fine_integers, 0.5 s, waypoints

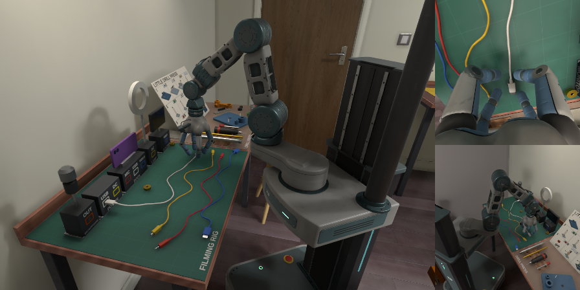R 322 -359 835, 2 1 -100, -6 -100 -1, 56, tips 0 -30 158, 30 0 157, 0 44 160, -31 0 158. Base. Camera 551 588 1361, -29 -84 -46, -95 32 0
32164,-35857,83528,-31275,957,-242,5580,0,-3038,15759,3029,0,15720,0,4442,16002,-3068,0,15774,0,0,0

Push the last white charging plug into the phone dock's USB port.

32152,-35896,84880,-31254,964,-244,4251,0,-3045,15756,3042,0,15715,0,3173,15829,-3080,0,15769,-4,0,-1
